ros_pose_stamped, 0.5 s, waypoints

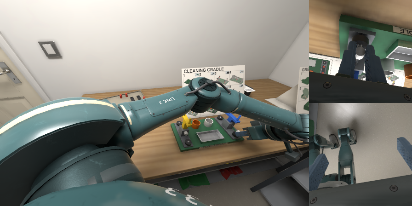R 329 -319 321, 0 0 -100, 0 -100 0, 110. L 584 28 62, 28 45 -85, -85 53 0, 15. Base. Head 49 37. Camera 86 66 466, 52 61 -60, 76 -65 0
right_pose: {position: {x: 0.3290, y: -0.3187, z: 0.3213}, orientation: {x: 1.000, y: 0.000, z: 0.000, w: 0.000}}
right_gripper: {position: 0.1100}
left_pose: {position: {x: 0.5840, y: 0.0280, z: 0.0620}, orientation: {x: -0.466, y: 0.841, z: 0.135, w: 0.240}}
left_gripper: {position: 0.0153}
base: {forward: 0.0000, left: 0.0000, turn_left: 0.000}
head: {pan: 0.862, tilt: 0.648}

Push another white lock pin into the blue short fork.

right_pose: {position: {x: 0.3296, y: -0.3182, z: 0.3215}, orientation: {x: 1.000, y: 0.000, z: 0.000, w: 0.000}}
left_pose: {position: {x: 0.5911, y: 0.0397, z: 0.0619}, orientation: {x: -0.471, y: 0.840, z: 0.132, w: 0.234}}
left_gripper: {position: 0.0003}
base: {forward: 0.0002, left: 0.0000, turn_left: 0.000}
head: {pan: 0.859, tilt: 0.648}
